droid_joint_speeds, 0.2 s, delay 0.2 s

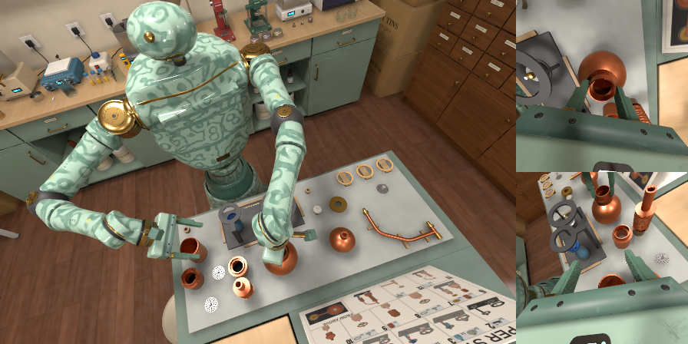R joints 61 68 -54 119 -101 63 -36, 472 -196 163, 29 66 -69, 89 -46 -7, 80. L joints 98 -7 -97 37 -117 104 -120, 604 -1 115, 0 1 -100, 75 -66 -1, 47. Torso joints 310. Base. Camera 779 -60 804, -54 16 -83, 47 88 -13

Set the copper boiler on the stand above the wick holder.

[0.14, -0.04, -0.08, 0.00, -0.18, 0.24, 0.06, 0.27, 0.05, 0.01, 0.00, 0.03, 0.01, 0.05, -0.01, 0.73, 0.000, 0.000, 0.000, 0.00]
